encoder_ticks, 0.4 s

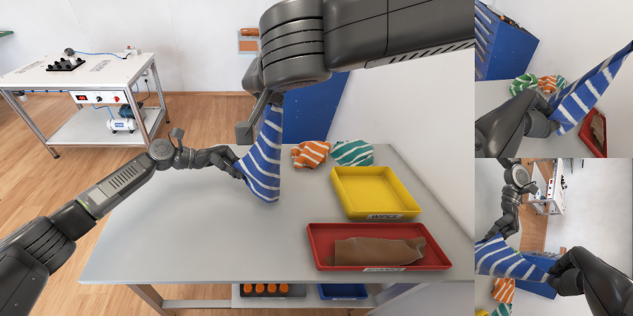R joints 146 21 -121 113 73 -63 37, 503 -81 364, 50 -53 -69, 72 69 0, 0, tips 14 43 124, 23 52 126, 4 48 125, -13 47 122, -28 49 109. L joints 56 30 -57 77 120 -49 7, 514 -10 138, -48 -80 -37, -86 51 0, 0, tips 13 -40 125, 19 -51 126, 4 -50 126, -13 -47 122, -27 -49 110. Torso joints 278. Base. Head 0 40. Camera 104 1 573, 73 0 -68, 0 -100 0
3711,2286,675,3331,2879,1337,2468,0,14,43,124,23,52,126,4,48,125,-13,47,122,-28,49,109,2688,2387,1397,2923,3412,1490,2133,0,13,-40,125,19,-51,126,4,-50,126,-13,-47,122,-27,-49,110,278,0,0,2048,2049,2502

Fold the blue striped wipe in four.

3716,2316,696,3330,2976,1298,2513,0,18,64,114,20,37,120,4,43,122,-13,48,122,-28,50,109,2771,2540,1315,3143,3234,1565,2355,0,18,-65,115,19,-36,120,5,-45,123,-13,-47,122,-28,-50,110,278,0,0,2048,2049,2502
